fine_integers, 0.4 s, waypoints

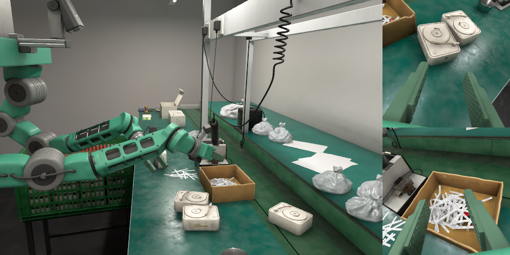R 735 -13 153, 73 50 -47, 57 -82 0, 50. L 521 -13 116, 52 -63 -58, -77 -64 0, 50. Base. Camera 469 -1010 515, 16 96 -23, 99 -16 1
73497,-1348,15348,-23477,-7283,-14144,4958,52109,-1322,11573,22498,-10541,11649,5006,0,0,0

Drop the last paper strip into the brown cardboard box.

69324,-4185,17487,-23448,-7317,-14096,4958,52098,-1319,11558,22518,-10531,11669,5006,-6,4,0
